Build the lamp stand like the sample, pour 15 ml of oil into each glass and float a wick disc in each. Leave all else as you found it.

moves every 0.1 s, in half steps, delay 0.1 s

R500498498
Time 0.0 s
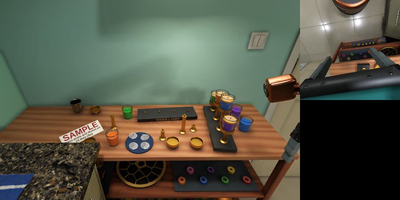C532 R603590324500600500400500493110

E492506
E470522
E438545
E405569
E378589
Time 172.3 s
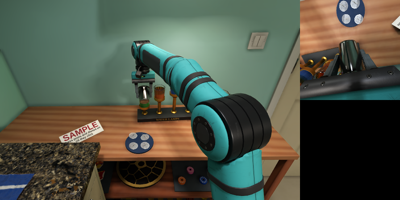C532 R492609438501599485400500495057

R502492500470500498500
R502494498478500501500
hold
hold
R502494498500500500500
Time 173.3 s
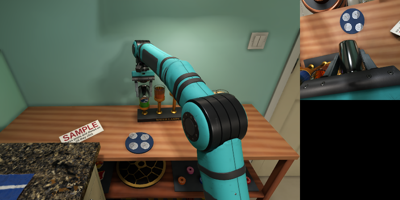C532 R492608438502594466400500494057

hold
hold
hold
hold
hold
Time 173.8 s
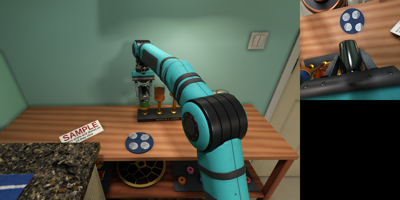C532 R492608438502594467400500494057

hold
hold
hold
R502498498502500500500
R502498498512500501500
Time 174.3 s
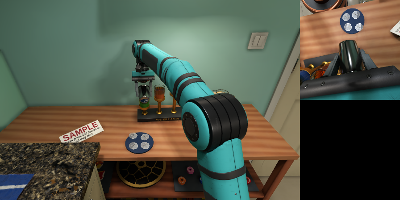C532 R492608438502594467400500494057

R502500496522500501500
R502498494528500502500
R502498496526500501500
R502498498518500501500
hold
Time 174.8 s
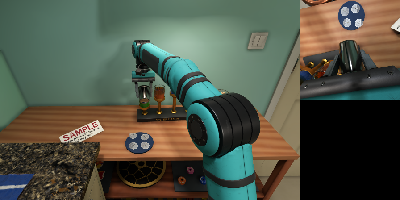C532 R492609438501598480400500495057

hold
hold
hold
hold
hold
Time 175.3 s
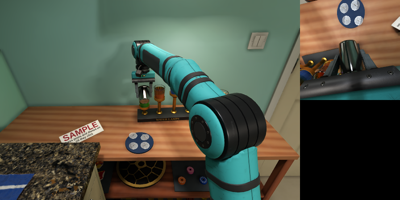C532 R492609438501599483400500495057

hold
hold
hold
hold
hold
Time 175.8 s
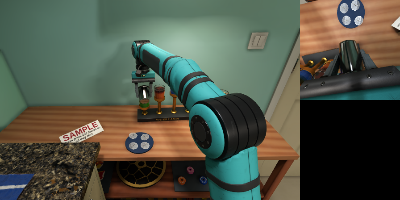C532 R492609438501599483400500495057

hold
hold
hold
hold
hold
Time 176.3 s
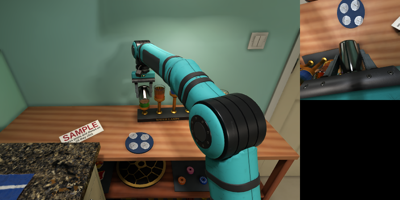C532 R492609438501599483400500495057

hold
hold
hold
hold
hold
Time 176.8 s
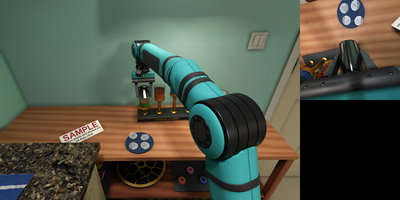C532 R492609438501599483400500495057

hold
R499490490502500500500
R493482484504500500500
R479480483508500500500
R462484490512500501500
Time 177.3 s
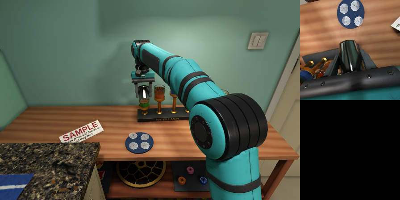C532 R492609437501599484400500495057

R442496503518498503500
R421506514526498503500
R400516524532498504500
R388522533536498502500
R379526538538498502500
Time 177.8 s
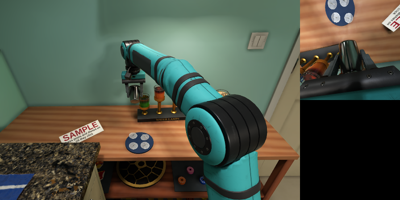C532 R478608438500600498400500494057

R375526542540498503500
R373526541542498505500
R373526541542498505500
R375526541540498505500
R374526543540498505500
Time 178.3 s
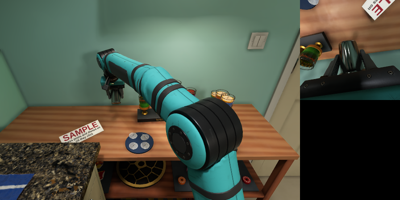C532 R451615447499596527400501493057

R372526542540498505500
R372526542542498505500
R372524540542498505500
R374524542542498505500
R372524539540498505500
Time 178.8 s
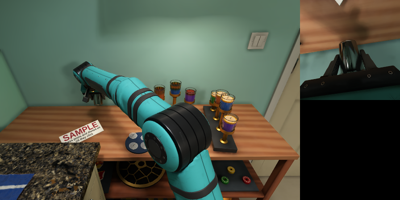C532 R424621456496585553400500492057

R374524539540498503500
R380528538538498503500
R389534534536498503500
R409542528530498505500
R432548522524498504500
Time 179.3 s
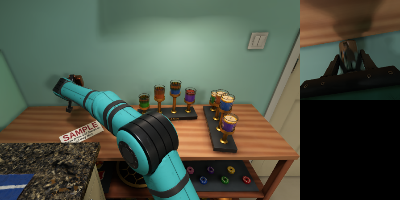C532 R397628465493567574400501491057

R458548514516498504500
R477546506510500501500
R490536501
R498526500502500500500
R502518498
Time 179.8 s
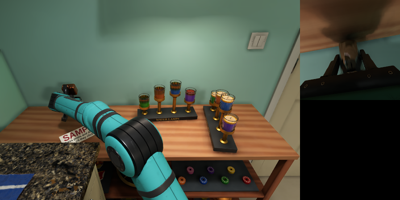C532 R387638468492557582400500490057

R504510498
R502506498
hold
hold
R502498498
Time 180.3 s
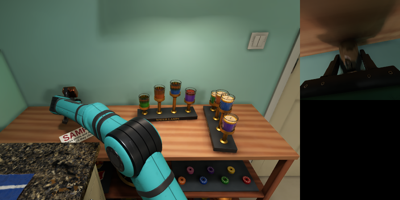C532 R387642468492557582401500490057

hold
hold
R502498498500500500528
hold
hold
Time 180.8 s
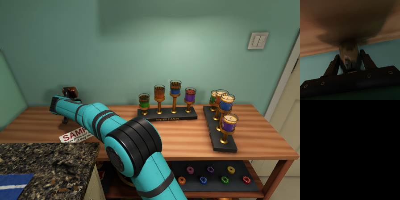C532 R387642468492557582401500490057

hold
hold
hold
hold
hold
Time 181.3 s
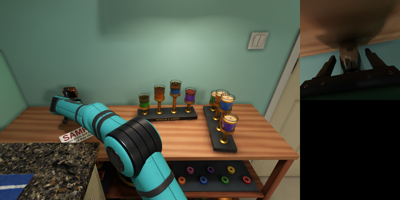C532 R387642468492557582401500490085

hold
hold
R502494500
hold
hold
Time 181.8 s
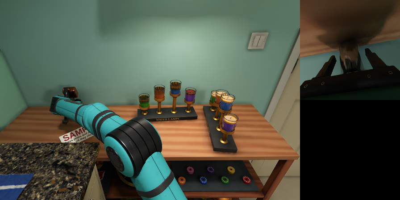C532 R387642468492557582401500490085

hold
R503482490
R504466482
R505440470
R506426460
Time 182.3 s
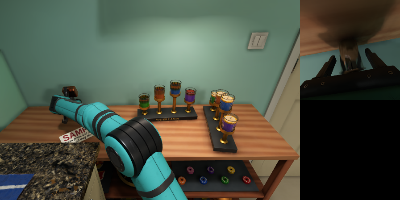C532 R388640467492557582401500490085

R513422455498496500500
R521432454494492499496
R537450452488484499500
R552468450484478498495
R568482447480470495500
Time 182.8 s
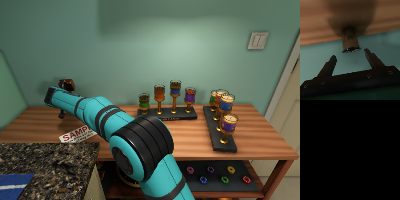C532 R391626459489560579401500486081

R577492447477466494496
R581500449475464492500
R583504449473462492496
R583508448474462489500
R586508449475462488496
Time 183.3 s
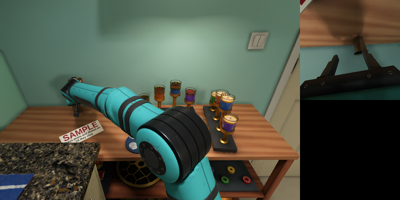C532 R406625448474572564407501462068

R585508447476462486500
R588506448476462485496
R588506446477462483500
R589506447478462482496
R589508448479462481500
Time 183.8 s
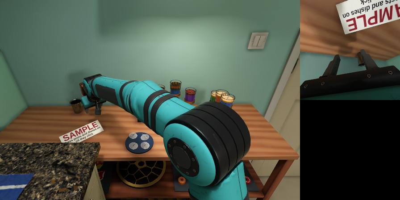C532 R425627437467585542422501438060

R589506448480462480496
R592506448482462479500
R592506447483462478496
R594506451484462477500
R595506450486462476496
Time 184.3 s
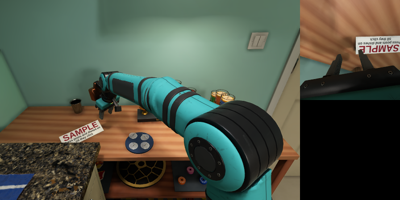C532 R442629427471593522440500420048

R594506451487462475500
R597504452488462474496
R595508453489462472500
R593510454491464471497
R585514459494468475500
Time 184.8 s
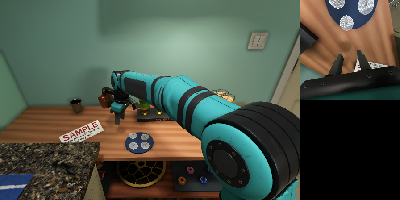C532 R461631417483598506465500406040

R575520465496472478500
R556524475496480484500
R536526483498486488500
R519518493
hold
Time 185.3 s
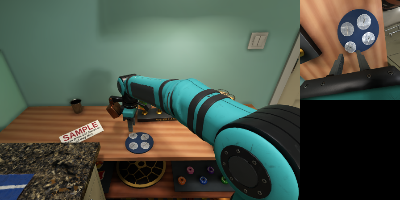C532 R477635409498600500486500401037

hold
hold
hold
R502506496
R502518496
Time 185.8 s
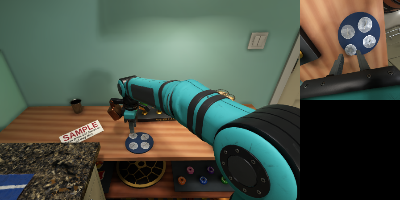C532 R479638409500600500488500401037

R502530496
R500536498
R502534498
R502526498
R502514498
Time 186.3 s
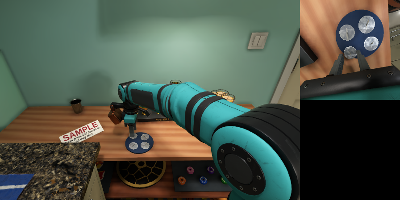C532 R478644408500600500488500401037

hold
hold
R502498498500500500463
hold
hold
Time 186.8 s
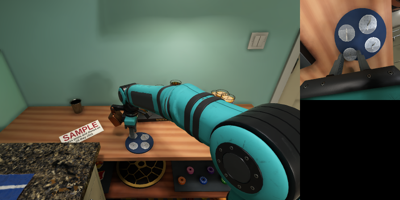C532 R478646408500600500488500401033

hold
hold
hold
R502482498
R502464500
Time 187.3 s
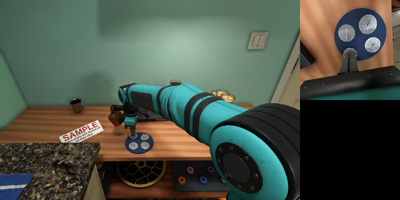C532 R478646408500600500488500401002

R504438502500502500500
R509418507500504498500
R518402518500512496500
R529396535497520494500
R536398553497526492500
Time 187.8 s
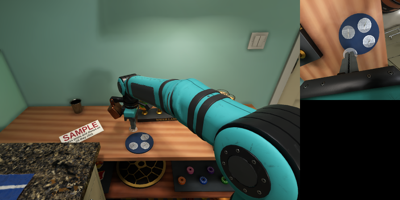C532 R479633410501600500485500401002

R539404570496528491500
R537410582496526491500
R537416590495526491500
R535422598495524491500
R533430601497522492500
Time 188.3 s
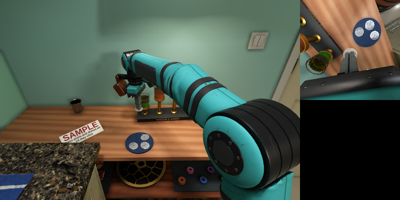C532 R487613425506600496467498406002

R526446597498516494500
R519464588498512496500
R513488571
R508510554499504498500
R505524533
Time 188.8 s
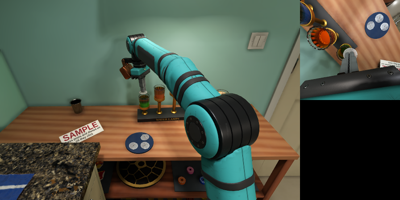C532 R491603444509599493455497410002

R503528519
R504520507
R503510501
R502502499
hold
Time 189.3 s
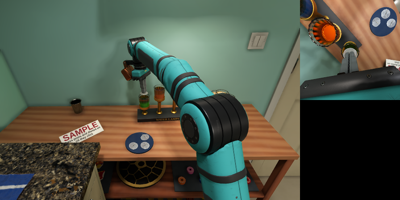C532 R492608449510599492455498411002

hold
hold
R502506499504500498500
R502514499504500496500
R501524497504500496500
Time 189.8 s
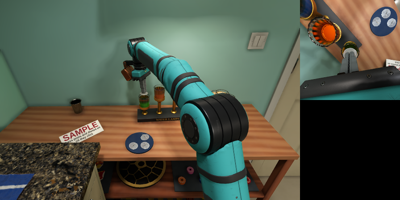C532 R492608449510599493455498411002

R503528496
R504526498504500498500
R502520499502500499511
R502512499
hold
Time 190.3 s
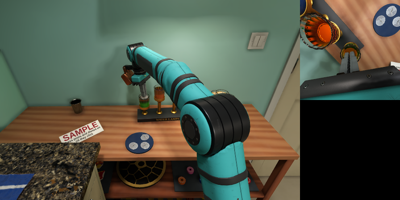C532 R492614449512599495455501411013

hold
hold
R501496497
hold
hold
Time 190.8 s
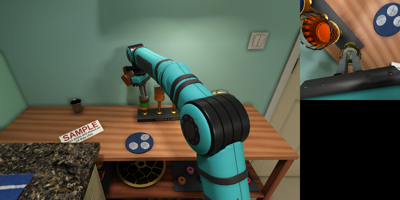C532 R492615449513599495455501411013

hold
hold
hold
R504494498
R504482498
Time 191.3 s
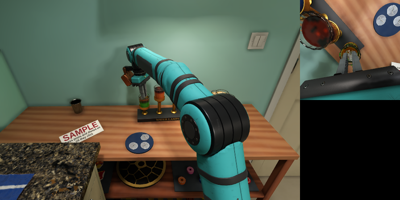C532 R492615449513599495455501411013

R503466496
R502450495
R500442491501500502500
R502452481502498504500
R503468467504496507505
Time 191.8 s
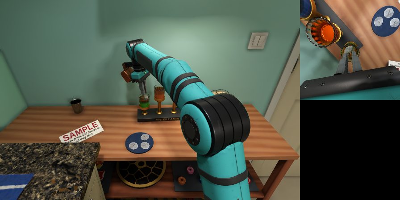C532 R492609449512599495455501411013

R504496446506494513500
R504518427508494516507
R505536409508492521500
R504548396509492524504
R504554388510490526500
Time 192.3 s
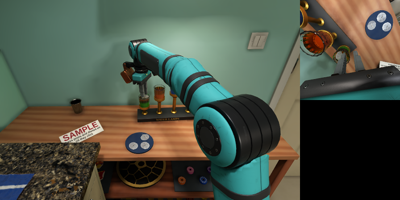C532 R492608437504600500458501409021

R505556384509490526504
R505556385509490527500
R505556386509490527504
R505556386508490527500
R505556387507490525503
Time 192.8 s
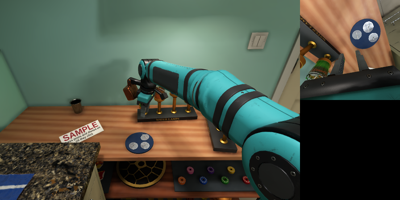C532 R493621413484599506465500406033

R505558401508492523500
R504556418506494519500
R503550444
R502540468500498506500
R502524485
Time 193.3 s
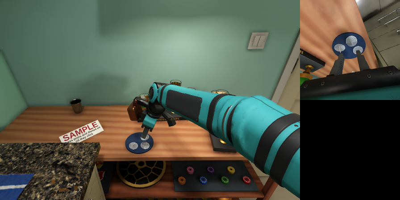C532 R493633394469594510470501405036

hold
hold
R501498498
hold
hold
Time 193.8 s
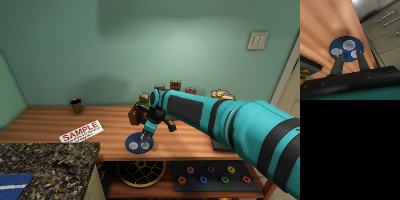C532 R493637392468594510471500404036

hold
hold
R499500498
hold
hold
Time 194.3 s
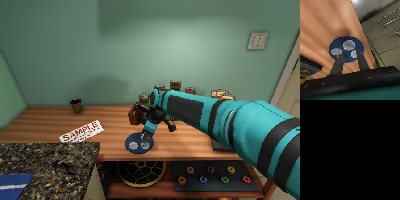C532 R493637392468594510471500404036

hold
hold
hold
hold
hold
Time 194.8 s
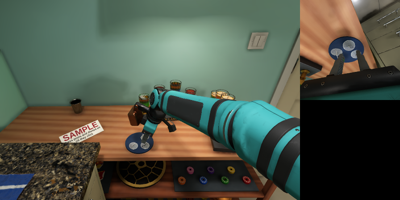C532 R493637392468594510471500404036

hold
hold
hold
hold
hold
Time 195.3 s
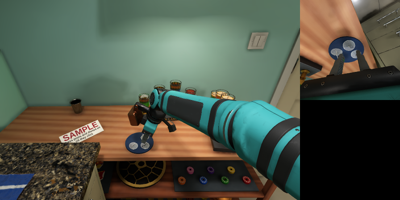C532 R493637392468594510471500404036

hold
hold
hold
hold
hold
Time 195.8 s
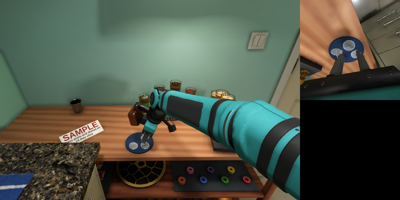C532 R493637392468594510471500404036

hold
hold
hold
R502506499
R502516499
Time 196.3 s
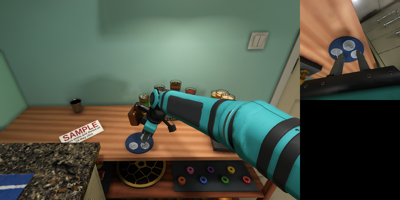C532 R493637392468594510471500404036

R502530499502498501500
R502536499
R501534498
R501526498500500500500
R499514498
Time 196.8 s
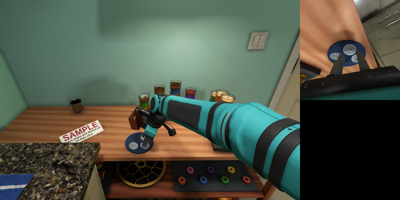C532 R493643392467594510472500404036

hold
R501500498
R501498498500500500464
hold
hold
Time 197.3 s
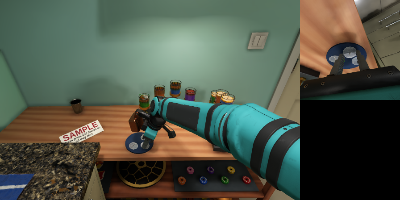C532 R493645392467594510471500404026

hold
hold
R502498499
hold
hold
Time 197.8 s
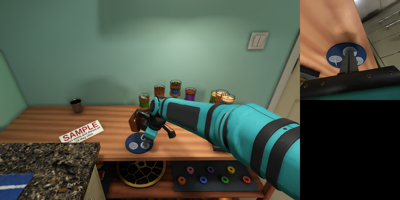C532 R493645392467594510471500404002

hold
hold
hold
hold
hold
